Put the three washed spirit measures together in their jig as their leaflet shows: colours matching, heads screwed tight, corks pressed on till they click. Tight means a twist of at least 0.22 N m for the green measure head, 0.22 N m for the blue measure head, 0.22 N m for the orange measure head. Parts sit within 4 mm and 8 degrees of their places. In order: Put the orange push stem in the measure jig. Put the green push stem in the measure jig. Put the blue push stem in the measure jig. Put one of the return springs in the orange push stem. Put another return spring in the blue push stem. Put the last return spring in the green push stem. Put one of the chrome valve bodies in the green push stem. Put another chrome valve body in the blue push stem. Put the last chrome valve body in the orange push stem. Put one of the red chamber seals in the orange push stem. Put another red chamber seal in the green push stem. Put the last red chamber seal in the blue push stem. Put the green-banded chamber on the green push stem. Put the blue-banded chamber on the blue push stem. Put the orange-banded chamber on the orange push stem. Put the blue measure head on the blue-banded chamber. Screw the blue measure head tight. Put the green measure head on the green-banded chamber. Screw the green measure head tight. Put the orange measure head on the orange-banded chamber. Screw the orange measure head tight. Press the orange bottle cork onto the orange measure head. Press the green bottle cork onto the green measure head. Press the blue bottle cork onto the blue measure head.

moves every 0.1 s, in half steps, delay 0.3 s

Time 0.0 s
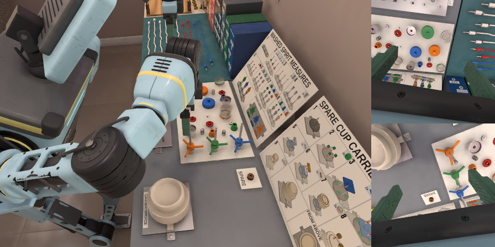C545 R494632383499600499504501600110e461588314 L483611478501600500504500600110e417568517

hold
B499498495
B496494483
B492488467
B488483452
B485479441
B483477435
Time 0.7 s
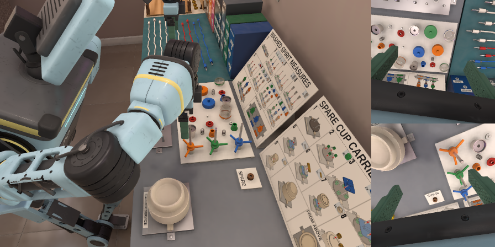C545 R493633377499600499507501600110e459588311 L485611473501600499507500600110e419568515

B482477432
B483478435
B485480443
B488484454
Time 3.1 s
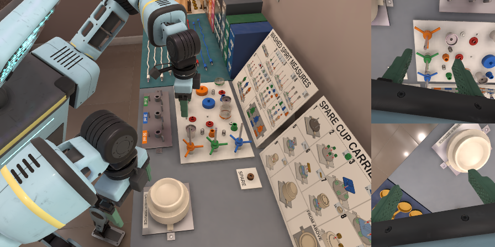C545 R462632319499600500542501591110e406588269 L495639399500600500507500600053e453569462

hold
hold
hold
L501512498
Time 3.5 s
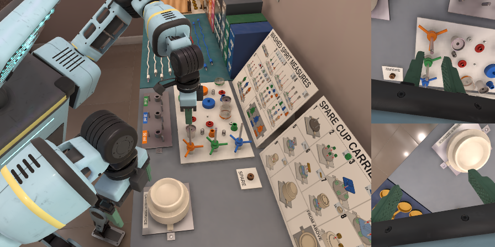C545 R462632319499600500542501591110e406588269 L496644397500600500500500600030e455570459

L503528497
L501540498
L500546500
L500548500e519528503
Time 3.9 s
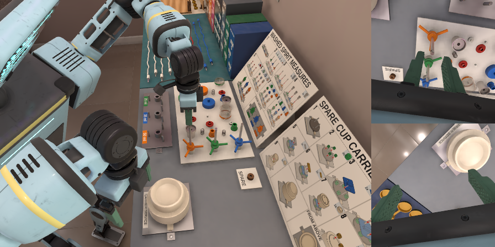C545 R462632319499600500542501591110e406588269 L496646397500600500500500600030e455570459

L500544500e519536511
L500536500
L500524500
L500514500
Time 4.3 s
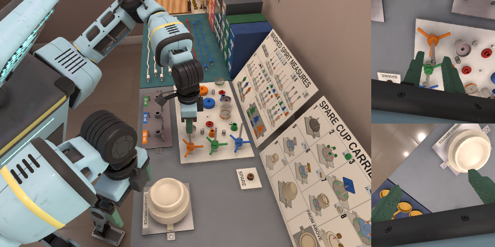C545 R462632319499600500542501591110e406588269 L496657397500600500501500600030e459576459

L500506500
L500504500
hold
hold
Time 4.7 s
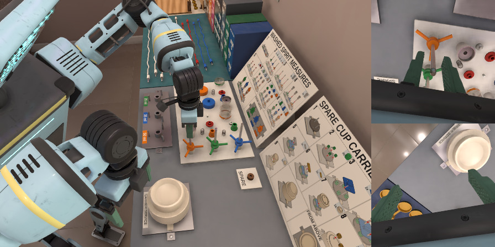C545 R462632319499600500542501591110e406588269 L496661397500600500501500600030e460578459

L500500500500500500470
hold
hold
hold
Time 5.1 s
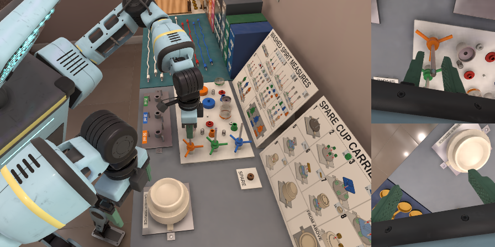C545 R462632319499600500542501591110e406588269 L496661397500600500501500600030e460578459

L500496500
L500480500
L500458500
L500430500
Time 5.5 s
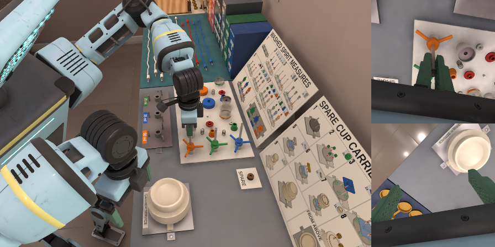C545 R462632319499600500542501591110e406588269 L496661397500600500501500600007e460578459

L499412502
L487424510
L471448520
L451474534
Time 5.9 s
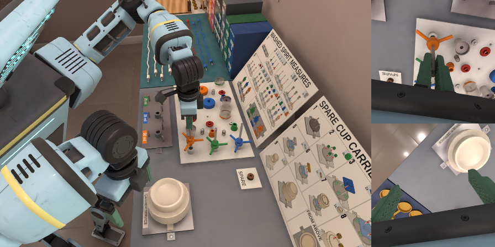C545 R462632319499600500542501591110e406588269 L496650397501600500501500600007e458575460

L432494545
L420506553
L414510556
L417514556e459552578
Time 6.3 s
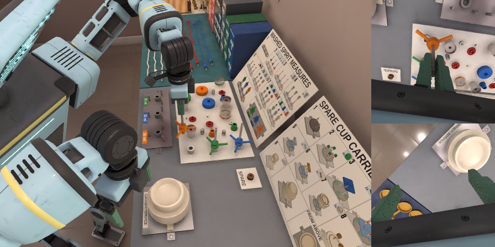C545 R463632319499600500542501591110e406588269 L488640402501600500500500600007e451572467

L426516548e468560567
L449522533
L471528520
L485520508
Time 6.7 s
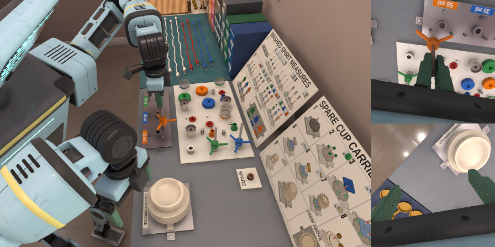C545 R462632319499600500542500591110e406588268 L470643414501600499500501600007e442580484

hold
hold
hold
L503530500
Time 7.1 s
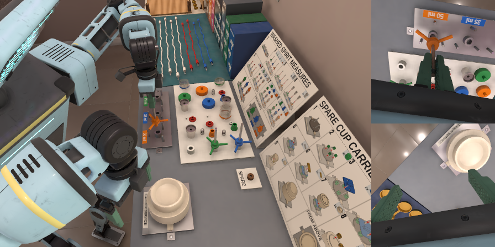C545 R462632319499600500542501591110e406588268 L464647418500600500500500600007e439588491

L503556500
L502548501
L500526500
L498520499
L500522500
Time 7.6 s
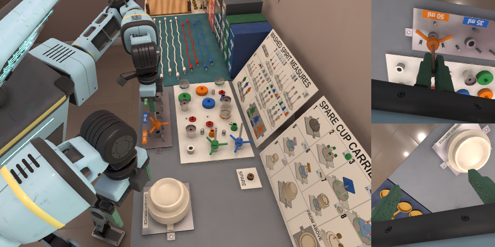C545 R462632319499600500542501591110e406588269 L464653418500600500500500600007e440590491

L500518500
L500512500
hold
hold
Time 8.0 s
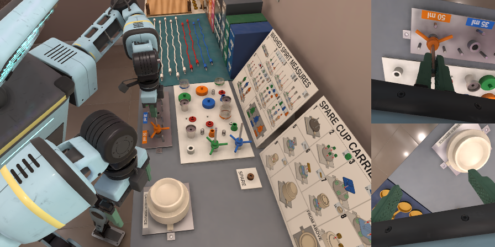C545 R462632319499600500542501591110e406588269 L464659418500600500500500600007e442591491

L500500500
hold
L500500500500498500523
hold
hold
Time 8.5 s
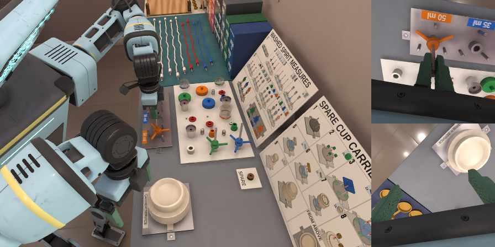C545 R462632319499600500542501591110e406588269 L464660418500600500500500600007e442592490

hold
L500498500
L500484500
L500464500
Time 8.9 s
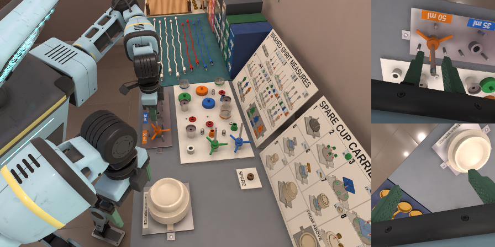C545 R462632319499600500542501591110e406588269 L464660418500600500500500600030e442592490

L507450498
L518446494
L537460487
L555480481502498501500
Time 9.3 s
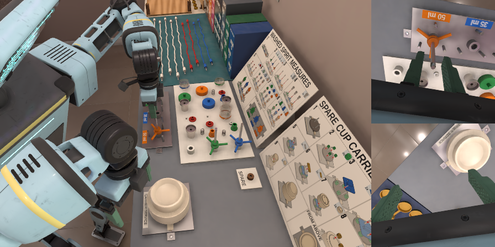C545 R462632319499600500542501591110e406588269 L464655418500600500499500600030e441591491

L574500473500496503500
L588510469499496502500
L595514467498496499500
L596514466500496497500
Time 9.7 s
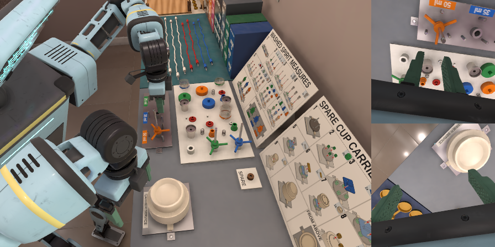C545 R462632319499600500542501591110e406588269 L474648415500600500498500600030e442583486

L596514466500496497500
L596514466498496499500
L595512467500496500500
L590512470500496500500
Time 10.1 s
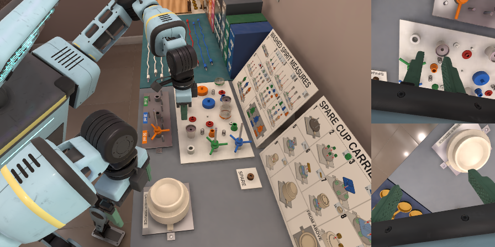C545 R462632319499600500542501591110e406588269 L497651406500600500495500600030e455577467

L570510475
L548508483500498497500e523524472
L524504494e514520493
hold
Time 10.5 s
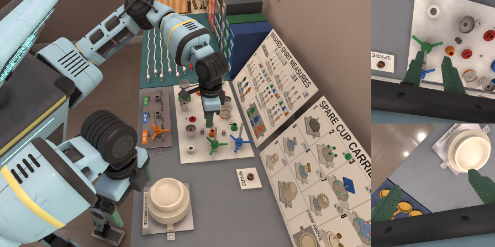C545 R463632319499600500542501591110e406588269 L514653400499600500493500600030e462578456

hold
hold
L501514498
L501528498
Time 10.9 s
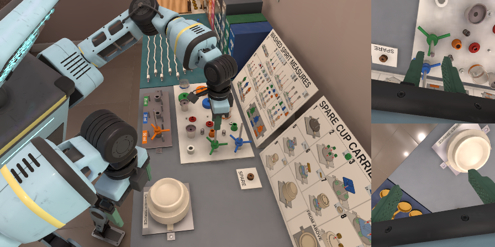C545 R462632319499600500542501591110e406587269 L518654399500600500492500600030e466582452

L501544498
L500552500
L500544500
L500528500
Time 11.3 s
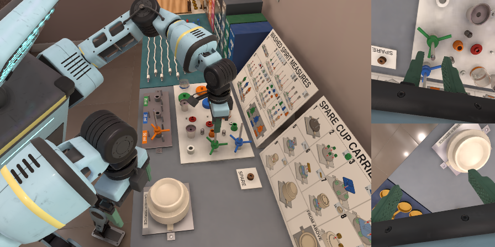C545 R462632319499600500542501591110e406588269 L519658398500600500492500600030e466583452

L500516500
L500510500
L500506500
hold
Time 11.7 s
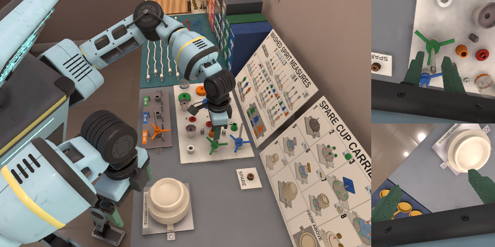C545 R462632319499600500542501591110e406588269 L519666398500600500492500600030e468586451

hold
L500500500500500500470
hold
hold
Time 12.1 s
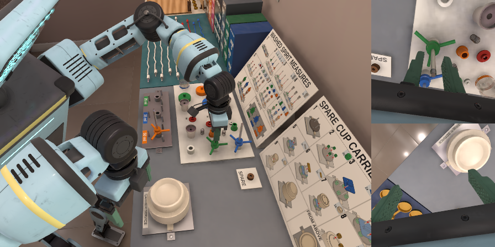C545 R462632319499600500542501591110e406588269 L519667398500600500492500600030e468587451

hold
hold
hold
L500490500
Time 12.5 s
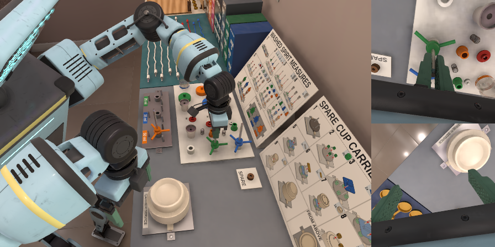C545 R462632319499600500542501591110e406588269 L519667398500600500492500600007e468587451

L500472500
L500446500
L500420500
L495414506
L486432517
L473458535
